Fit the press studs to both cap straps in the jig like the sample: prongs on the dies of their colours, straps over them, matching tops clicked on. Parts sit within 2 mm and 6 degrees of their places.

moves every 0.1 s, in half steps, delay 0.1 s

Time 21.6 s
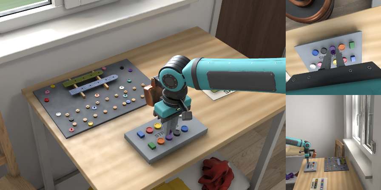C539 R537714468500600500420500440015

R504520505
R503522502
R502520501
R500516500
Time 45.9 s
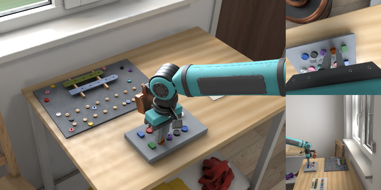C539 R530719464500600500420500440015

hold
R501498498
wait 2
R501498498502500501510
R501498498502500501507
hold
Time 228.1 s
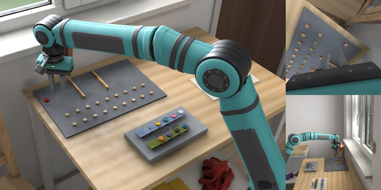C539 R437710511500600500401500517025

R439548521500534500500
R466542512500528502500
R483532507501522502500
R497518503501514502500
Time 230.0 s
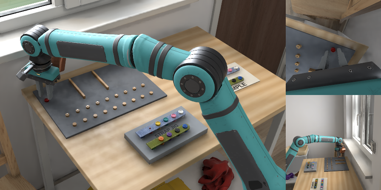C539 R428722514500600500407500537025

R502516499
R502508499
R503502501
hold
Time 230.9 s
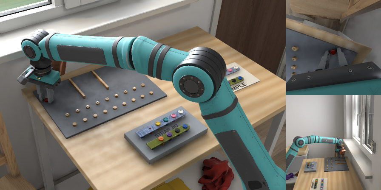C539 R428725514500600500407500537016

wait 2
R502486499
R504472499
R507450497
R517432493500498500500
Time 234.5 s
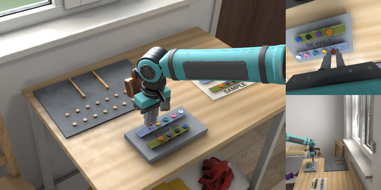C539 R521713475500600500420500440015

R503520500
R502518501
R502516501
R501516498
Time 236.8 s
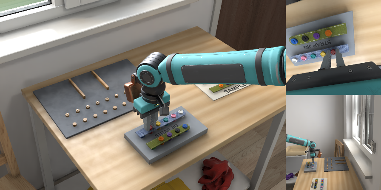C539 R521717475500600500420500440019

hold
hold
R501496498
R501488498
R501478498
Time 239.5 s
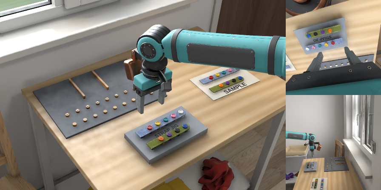C539 R521695475500600500420500440070

hold
hold
hold
hold
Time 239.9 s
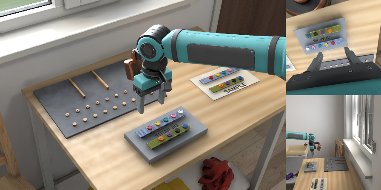C539 R521695475500600500420500440070

hold
hold
hold
hold
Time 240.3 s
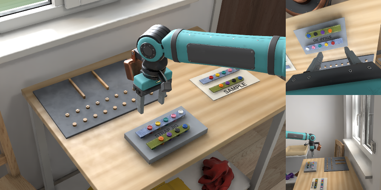C539 R521695475500600500420500440070

done
